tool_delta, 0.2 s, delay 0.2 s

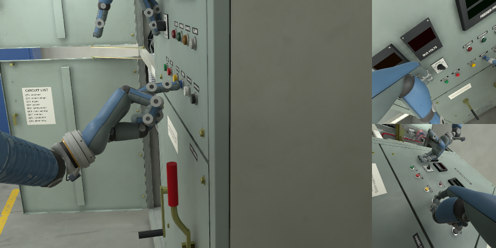R -40 294 961, 98 17 14, 8 -85 52, 0, tips 56 123 151, 50 175 194, 9 64 104, -18 60 95. L -191 101 1342, 0 100 0, -98 0 -19, 154, tips 27 17 196, 37 -167 198, 7 -168 200, -22 -169 194. Camera 1489, -1 30 95, 100 3 0

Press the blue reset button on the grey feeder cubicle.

R501496477505499500500t500500500i501502499m500500500r500500500 L499499501500500500500t500500500m500500500
